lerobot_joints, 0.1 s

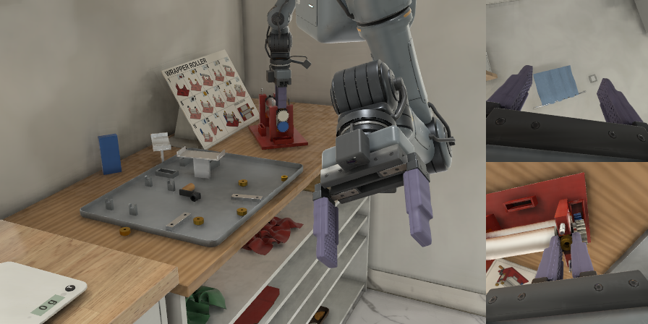R joints 58 117 -120 102 -29 3 69, 43 -647 992, 1 0 -100, -8 100 0, 17. L joints -20 0 66 134 0 -70 -9, 161 702 1208, 19 82 -54, -77 47 44, 94. Torso joints 626. Base. Camera 331 1212 1499, -8 -93 -35, -99 10 -4
{"right_j1.pos": 57.6, "right_j2.pos": 116.7, "right_j3.pos": -120.2, "right_j4.pos": 102.5, "right_j5.pos": -29.0, "right_j6.pos": 3.4, "right_j7.pos": 68.8, "right_grip.pos": 18, "left_j1.pos": -20.1, "left_j2.pos": -0.1, "left_j3.pos": 66.1, "left_j4.pos": 134.0, "left_j5.pos": -0.3, "left_j6.pos": -70.0, "left_j7.pos": -9.3, "left_grip.pos": 100, "t1.pos": 625.7, "forward.pos": 0.0, "left.pos": 0.0, "turn_left.pos": 0.0}

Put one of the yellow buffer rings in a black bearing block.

{"right_j1.pos": 57.6, "right_j2.pos": 116.5, "right_j3.pos": -120.3, "right_j4.pos": 102.4, "right_j5.pos": -28.9, "right_j6.pos": 3.3, "right_j7.pos": 68.9, "right_grip.pos": 33, "left_j1.pos": -20.1, "left_j2.pos": -0.1, "left_j3.pos": 66.1, "left_j4.pos": 134.0, "left_j5.pos": -0.3, "left_j6.pos": -70.0, "left_j7.pos": -9.3, "left_grip.pos": 100, "t1.pos": 625.7, "forward.pos": 0.0, "left.pos": 0.0, "turn_left.pos": 0.0}
